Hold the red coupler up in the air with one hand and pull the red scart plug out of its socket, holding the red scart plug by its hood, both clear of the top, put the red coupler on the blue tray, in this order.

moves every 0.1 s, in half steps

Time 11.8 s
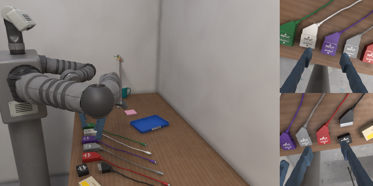C519 R452631473475597493525500403070e470558395 L426639513519598507530501404069e418584592

L523536376499506496500e539530378
L525536376499504496500e528536379
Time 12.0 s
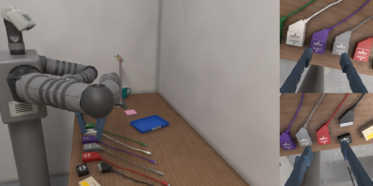C519 R452631473475597493525500403070e470558395 L428642502521598507528501404069e422585581

L528536379500504494500e517540383
L532534382500504494500e508540387
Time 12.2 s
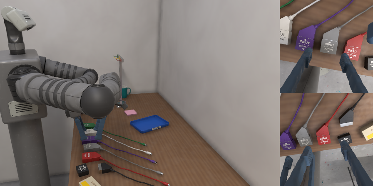C519 R452631473475597493525500403070e470558395 L430645492522597507527501404069e425588570

L533532393499504496500e501540399
L532528407499504496500e495536414
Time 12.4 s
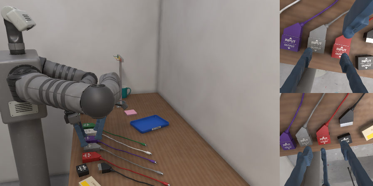C519 R452631473475597493525500403070e470558395 L433648482523597507526501404069e425591560

L523522432
L516514454
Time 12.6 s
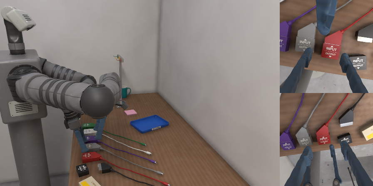C519 R452631473475597493525500403070e470558395 L435650475524597507526501403069e425593553

L510508478499502498500
hold
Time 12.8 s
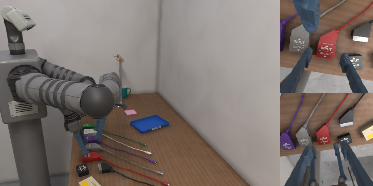C519 R452631473475597494525500403070e470558395 L436651472525597507525501403069e425594551

hold
hold
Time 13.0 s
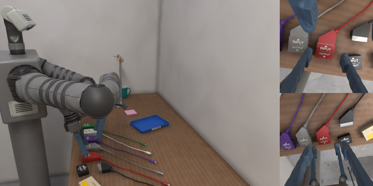C519 R452631473475597494525500403070e470558394 L436651472525597507525501403069e424595551

hold
hold
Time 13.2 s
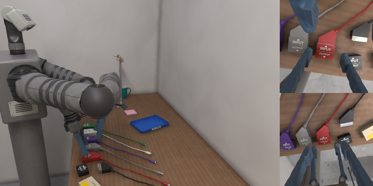C519 R452631473475597494525500403070e470558394 L436651472525597507525500403069e424595551

L501508504500502500500
L500520506
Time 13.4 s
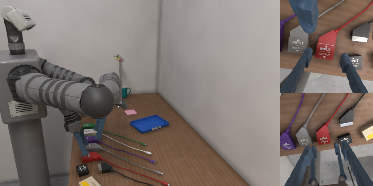C519 R452631473475597494525500403070e470558394 L437652472525597507524500403069e424595551

L500540506
L501552504e480548507
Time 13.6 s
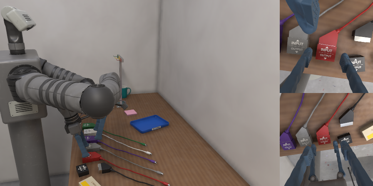C519 R452631473475597494525500403070e470558394 L437655473525597507524500403069e424597552

L500554502
L500548500
